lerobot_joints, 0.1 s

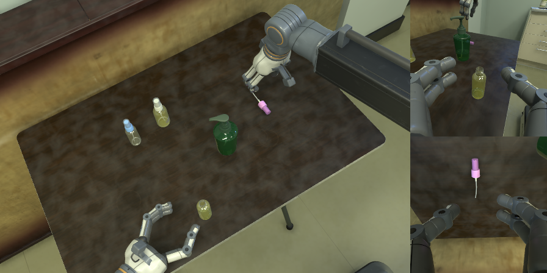R joints -13 86 258 -3 -72 -78, 770 -19 151, 24 0 -97, -2 100 0, 49, tips 0 -34 145, 12 32 146, -12 32 146. L joints 44 65 215 72 -105 -29, 559 348 130, 38 -91 -16, -92 -39 0, 60, tips 0 39 145, 12 -38 146, -12 -38 146. Torso joints 679. Camera 268 363 983, 46 -17 -87, -50 -86 -9
{"right_j1.pos": -12.8, "right_j2.pos": 85.8, "right_j3.pos": 258.0, "right_j4.pos": -3.1, "right_j5.pos": -72.0, "right_j6.pos": -77.7, "right_grip.pos": 39, "right_thumb_x.pos": 0.0, "right_thumb_y.pos": -33.8, "right_thumb_z.pos": 145.2, "right_index_x.pos": 11.5, "right_index_y.pos": 32.2, "right_index_z.pos": 146.1, "right_middle_x.pos": -11.5, "right_middle_y.pos": 32.2, "right_middle_z.pos": 146.1, "left_j1.pos": 43.9, "left_j2.pos": 65.1, "left_j3.pos": 215.3, "left_j4.pos": 72.1, "left_j5.pos": -104.7, "left_j6.pos": -28.9, "left_grip.pos": 48, "left_thumb_x.pos": 0.0, "left_thumb_y.pos": 39.1, "left_thumb_z.pos": 145.4, "left_index_x.pos": 11.5, "left_index_y.pos": -38.0, "left_index_z.pos": 146.5, "left_middle_x.pos": -11.5, "left_middle_y.pos": -38.0, "left_middle_z.pos": 146.5, "t1.pos": 679.4}

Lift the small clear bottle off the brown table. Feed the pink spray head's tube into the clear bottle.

{"right_j1.pos": -12.8, "right_j2.pos": 85.8, "right_j3.pos": 258.1, "right_j4.pos": -3.1, "right_j5.pos": -72.0, "right_j6.pos": -77.7, "right_grip.pos": 39, "right_thumb_x.pos": 0.0, "right_thumb_y.pos": -34.1, "right_thumb_z.pos": 145.2, "right_index_x.pos": 11.5, "right_index_y.pos": 32.5, "right_index_z.pos": 146.2, "right_middle_x.pos": -11.5, "right_middle_y.pos": 32.5, "right_middle_z.pos": 146.2, "left_j1.pos": 43.8, "left_j2.pos": 65.2, "left_j3.pos": 214.6, "left_j4.pos": 72.2, "left_j5.pos": -104.7, "left_j6.pos": -28.8, "left_grip.pos": 48, "left_thumb_x.pos": 0.0, "left_thumb_y.pos": 38.7, "left_thumb_z.pos": 145.4, "left_index_x.pos": 11.5, "left_index_y.pos": -38.1, "left_index_z.pos": 146.5, "left_middle_x.pos": -11.5, "left_middle_y.pos": -38.1, "left_middle_z.pos": 146.5, "t1.pos": 674.2}
